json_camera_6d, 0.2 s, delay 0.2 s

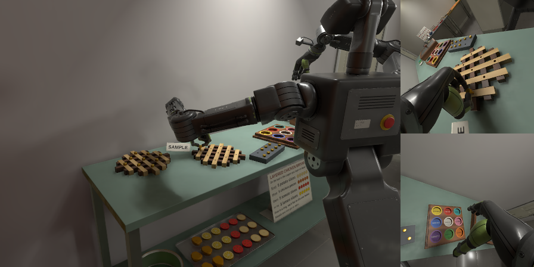R 476 -255 1245, 0 95 33, -22 -32 92, 96, tips 15 -12 123, 21 106 124, 4 106 125, -13 107 122, -28 104 102. L 2 63 1206, 4 94 33, -99 8 -10, 2, tips 18 -34 106, 18 -57 109, 6 -46 62, -10 -44 55, -22 -42 50. Base. Camera 484, 0 -95 -32
{"right": {"position": [0.476, -0.255, 1.245], "rotation": [-0.976, 0.073, -0.207, -0.219, -0.317, 0.923], "gripper": 0.096, "thumb": [0.015, -0.012, 0.123], "index": [0.021, 0.106, 0.124], "middle": [0.004, 0.106, 0.125], "ring": [-0.013, 0.107, 0.122], "little": [-0.028, 0.104, 0.102]}, "left": {"position": [0.002, 0.063, 1.206], "rotation": [0.121, 0.328, -0.937, -0.992, 0.077, -0.101], "gripper": 0.002, "thumb": [0.018, -0.034, 0.106], "index": [0.018, -0.057, 0.109], "middle": [0.006, -0.046, 0.062], "ring": [-0.010, -0.044, 0.055], "little": [-0.022, -0.042, 0.050]}, "base": [0.000, 0.000, 0.000]}

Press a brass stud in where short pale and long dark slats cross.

{"right": {"position": [0.476, -0.255, 1.245], "rotation": [-0.976, 0.072, -0.207, -0.219, -0.317, 0.923], "gripper": 0.096, "thumb": [0.015, -0.012, 0.123], "index": [0.021, 0.106, 0.124], "middle": [0.004, 0.106, 0.125], "ring": [-0.013, 0.107, 0.122], "little": [-0.028, 0.104, 0.102]}, "left": {"position": [0.002, 0.067, 1.207], "rotation": [0.121, 0.335, -0.934, -0.992, 0.079, -0.100], "gripper": 0.000, "thumb": [0.020, -0.053, 0.095], "index": [0.023, -0.038, 0.095], "middle": [0.007, -0.045, 0.063], "ring": [-0.010, -0.043, 0.056], "little": [-0.022, -0.042, 0.050]}, "base": [0.000, 0.000, 0.000]}
